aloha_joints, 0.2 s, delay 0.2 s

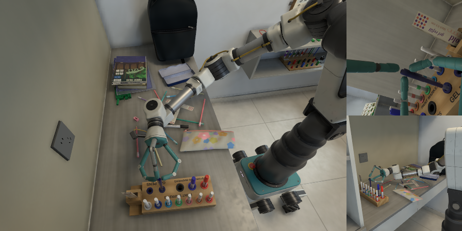R joints 44 28 -56 68 -37 52 -96, 644 83 142, 13 99 -6, -11 -5 -99, 21, tips 0 -17 167, 15 8 167, -14 9 167. Torso joints 308. Base. Camera 622 250 697, -12 -60 -79, -97 23 -3
[0.775, 0.491, -0.985, 1.184, -0.644, 0.903, -1.674, 0.12, 0.000, -0.017, 0.167, 0.015, 0.008, 0.167, -0.014, 0.009, 0.167, 0.308, 0.000, 0.000, 0.000]

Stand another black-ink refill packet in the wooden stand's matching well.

[0.784, 0.649, -0.992, 1.298, -0.661, 0.916, -1.527, 0.12, 0.000, -0.016, 0.167, 0.014, 0.008, 0.167, -0.014, 0.008, 0.167, 0.308, 0.000, 0.000, 0.000]
